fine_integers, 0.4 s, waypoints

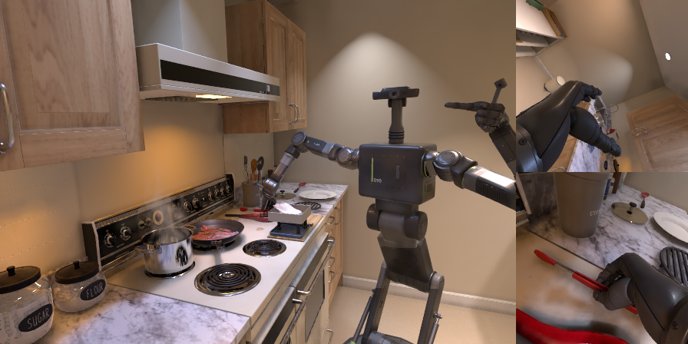R 123 -747 20, 19 -31 -93, -86 -51 -1, 8, tips 15 35 124, 21 59 126, 4 57 125, -12 56 120, -28 55 109. L 393 370 579, 83 -53 17, -55 -83 11, 96, tips 15 12 123, 21 -106 124, 4 -106 125, -13 -107 122, -28 -104 102. Base. Camera 1388 646 567, -65 -74 -16, -74 67 -4
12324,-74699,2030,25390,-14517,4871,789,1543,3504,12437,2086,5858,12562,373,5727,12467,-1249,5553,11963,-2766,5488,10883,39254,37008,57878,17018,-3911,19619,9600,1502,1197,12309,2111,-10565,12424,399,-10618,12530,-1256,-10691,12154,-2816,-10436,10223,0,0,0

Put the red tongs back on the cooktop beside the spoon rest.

12375,-74718,2048,25395,-14516,4873,1238,1635,3340,12365,1923,6361,12595,337,6007,12458,-1264,5648,11901,-2763,5803,10883,39250,37035,57875,17004,-3909,19630,9600,1501,1195,12310,2111,-10562,12425,399,-10616,12531,-1257,-10691,12154,-2816,-10435,10224,-2,-2,0
